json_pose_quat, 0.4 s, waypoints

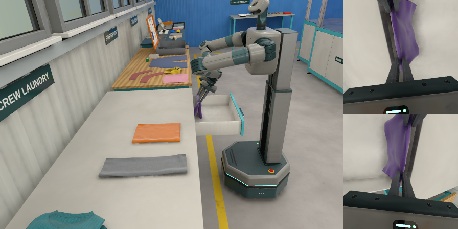R 481 -183 811, 51 0 -86, 86 0 51, 9. L 482 -32 812, 50 0 -87, -87 0 -50, 10. Base. Camera 568 1792 1632, 7 -89 -46, -100 -5 -6
{"right": {"position": [0.481, -0.183, 0.811], "rotation": [0.185, 0.681, 0.683, 0.186], "gripper": 0.009}, "left": {"position": [0.482, -0.032, 0.812], "rotation": [0.184, -0.683, 0.683, -0.182], "gripper": 0.010}, "base": [0.000, 0.000, 0.000]}

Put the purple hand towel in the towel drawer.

{"right": {"position": [0.384, -0.182, 0.757], "rotation": [0.164, 0.686, 0.688, 0.170], "gripper": 0.005}, "left": {"position": [0.383, -0.032, 0.756], "rotation": [0.169, -0.687, 0.687, -0.166], "gripper": 0.006}}
